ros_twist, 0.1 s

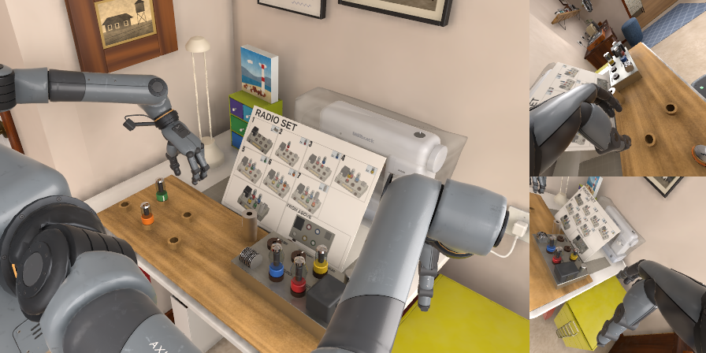R 437 -499 330, 0 0 -100, 96 29 0, 96, tips 17 -13 122, 29 106 123, 6 107 125, -18 107 121. L 616 165 164, 1 -1 -100, -4 100 -1, 47, tips 17 -15 123, 26 -79 125, 6 -78 125, -13 -40 66. Camera -138 -598 874, 68 47 -56, 56 -83 -1

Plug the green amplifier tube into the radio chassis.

right_twist: {linear: {x: 0.000, y: 0.000, z: 0.000}, angular: {x: 0.00, y: 0.00, z: 0.00}}
right_gripper: {position: 0.096}
right_thumb: {thumb_x: 0.000, thumb_y: 0.000, thumb_z: 0.000}
right_index: {index_x: 0.000, index_y: 0.000, index_z: 0.000}
right_middle: {middle_x: 0.000, middle_y: 0.000, middle_z: 0.000}
right_ring: {ring_x: 0.000, ring_y: 0.000, ring_z: 0.000}
left_twist: {linear: {x: 0.025, y: 0.267, z: -0.061}, angular: {x: 0.01, y: -0.08, z: -0.42}}
left_gripper: {position: 0.047}
left_thumb: {thumb_x: 0.000, thumb_y: 0.000, thumb_z: 0.000}
left_index: {index_x: 0.000, index_y: 0.000, index_z: 0.000}
left_middle: {middle_x: 0.000, middle_y: 0.000, middle_z: 0.000}
left_ring: {ring_x: 0.000, ring_y: 0.000, ring_z: 0.000}
